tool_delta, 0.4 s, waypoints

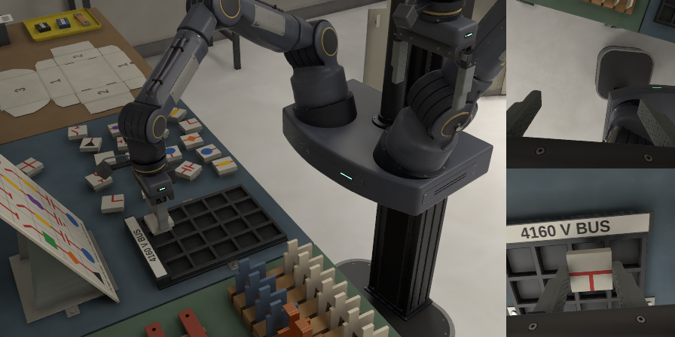R -222 784 957, 1 100 0, -47 1 88, 47. L 261 456 860, 0 100 0, -60 0 80, 110. Base. Camera 850, -2 57 82, 100 4 0

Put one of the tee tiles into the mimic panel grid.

R502499509500500500490 L500500500500500500500 B500500500
